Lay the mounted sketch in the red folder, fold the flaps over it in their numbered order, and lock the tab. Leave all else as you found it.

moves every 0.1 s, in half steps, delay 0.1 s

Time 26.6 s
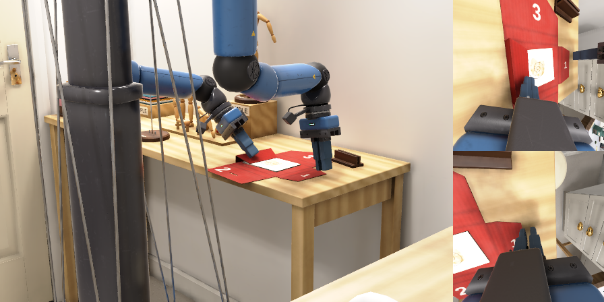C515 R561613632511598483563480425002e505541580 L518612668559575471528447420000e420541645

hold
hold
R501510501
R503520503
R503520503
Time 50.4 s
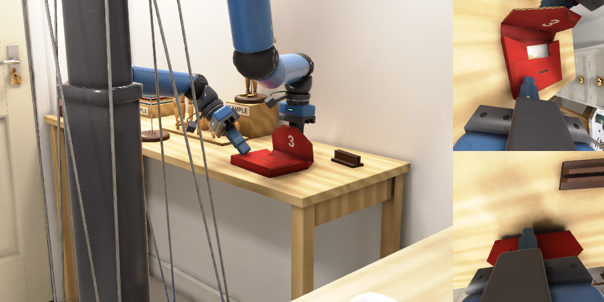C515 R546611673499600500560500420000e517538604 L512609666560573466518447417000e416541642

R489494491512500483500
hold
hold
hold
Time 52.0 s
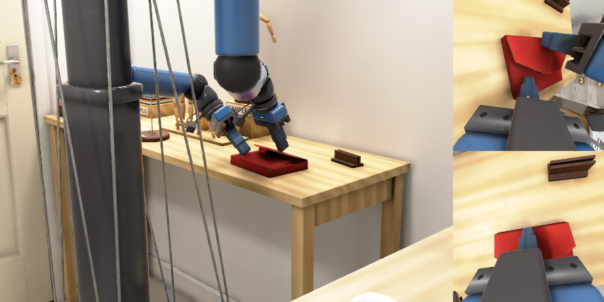C515 R537607667536590525557500418000e506541575 L512609666560573466518447417000e416541642

R485500490
R492500494
R496500498
hold
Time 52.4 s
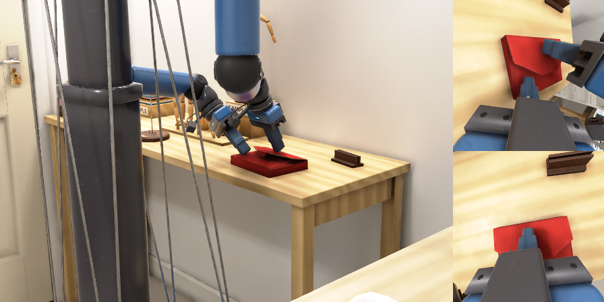C515 R535607665536590525557500418000e506541572 L512609666560573466518447417000e416541642

hold
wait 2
R503502503
R504504504
R507504504
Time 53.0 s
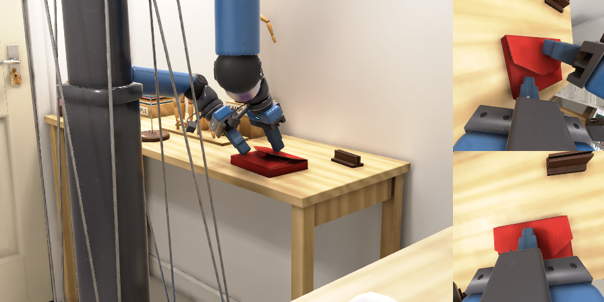C515 R534607665536590525557500418000e506541572 L512609666560573466518447417000e416541642

hold
hold
hold
R504502504
R505504506
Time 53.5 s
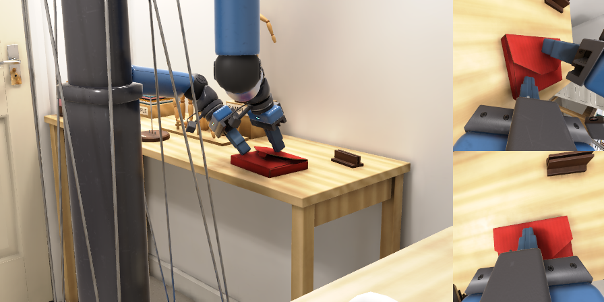C515 R535607665535590525557500418000e506541573 L512609666560573466518447417000e416541642

R505504506
R505504506
R505502506
R504502504
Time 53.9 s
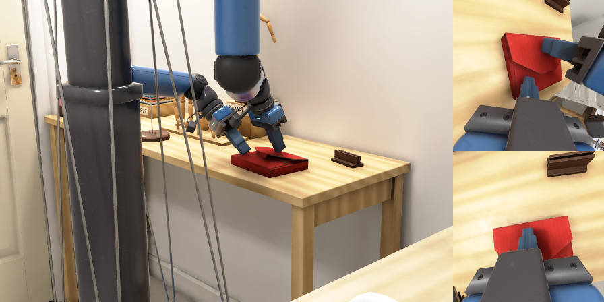C515 R536608666535590525557500418000e506541573 L512609666560573466518447417000e416541642

hold
hold
hold
R503504503
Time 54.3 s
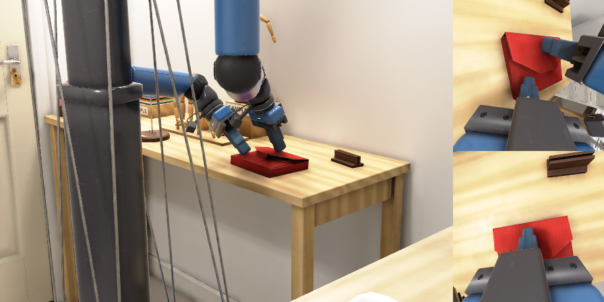C515 R536608666535590525557500418000e506541573 L512609666560573466518447417000e416541642

hold
R503504503
R504506504
hold
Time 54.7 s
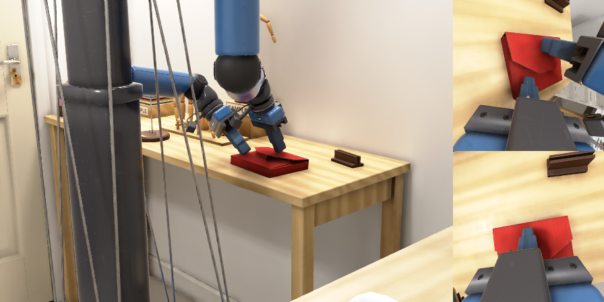C515 R536608666535590525557500418000e506541574 L512609666560573466518447417000e416541642

R504504504
R503504503
R501506501494500508500
R501508501488500517500
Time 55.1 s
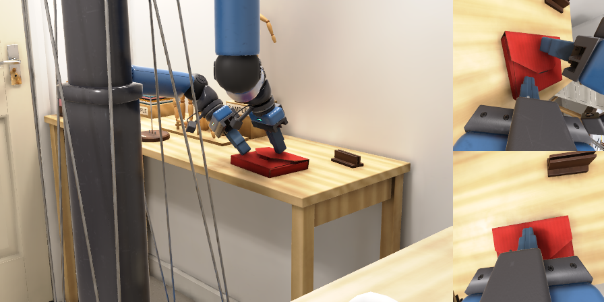C515 R536609666535591524557500418000e506541574 L512609666560573466518447417000e416541642

R503506503487500521500
R500506503487500521500
R501508501488500517500
R503508503490500512500
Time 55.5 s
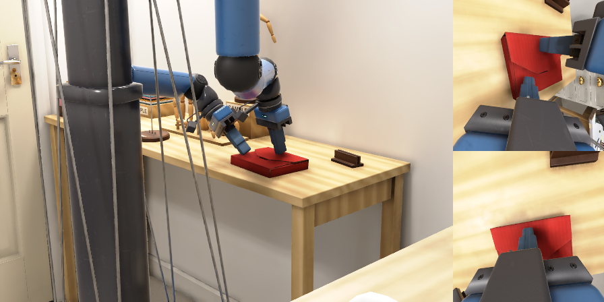C515 R536610666521597515557500418000e506541579 L512609666560573466518447417000e416541642

hold
R503506503499500501500
hold
hold
